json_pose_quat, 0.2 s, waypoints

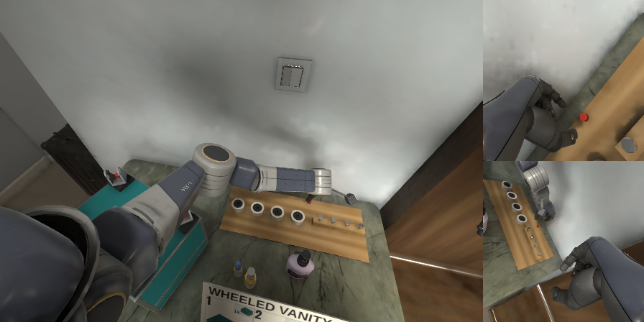R 431 -370 340, 0 0 -100, 71 70 0, 17, tips 15 25 125, 15 69 126, 6 43 75, -10 40 66, -22 39 60. L 622 -53 71, 2 11 -99, -99 16 0, 25, tips 15 -19 124, 15 -75 125, 7 -43 74, -10 -40 66, -21 -39 60. Base. Camera 108 27 741, 63 24 -74, 36 -93 0
{"right": {"position": [0.431, -0.370, 0.340], "rotation": [0.001, 0.385, 0.923, 0.002], "gripper": 0.017, "thumb": [0.015, 0.025, 0.125], "index": [0.015, 0.069, 0.126], "middle": [0.006, 0.043, 0.075], "ring": [-0.010, 0.040, 0.066], "little": [-0.022, 0.039, 0.060]}, "left": {"position": [0.622, -0.053, 0.071], "rotation": [0.041, -0.647, 0.761, 0.035], "gripper": 0.025, "thumb": [0.015, -0.019, 0.124], "index": [0.015, -0.075, 0.125], "middle": [0.007, -0.043, 0.074], "ring": [-0.010, -0.040, 0.066], "little": [-0.021, -0.039, 0.060]}, "base": [0.000, 0.000, 0.000]}

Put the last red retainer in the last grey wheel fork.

{"right": {"position": [0.432, -0.370, 0.340], "thumb": [0.015, 0.025, 0.124], "ring": [-0.010, 0.041, 0.066], "little": [-0.021, 0.039, 0.060]}, "left": {"position": [0.625, -0.061, 0.043], "rotation": [0.040, -0.644, 0.763, 0.031], "gripper": 0.019, "thumb": [0.015, -0.023, 0.124], "index": [0.015, -0.070, 0.125], "middle": [0.006, -0.043, 0.074], "ring": [-0.010, -0.041, 0.066], "little": [-0.021, -0.040, 0.059]}}
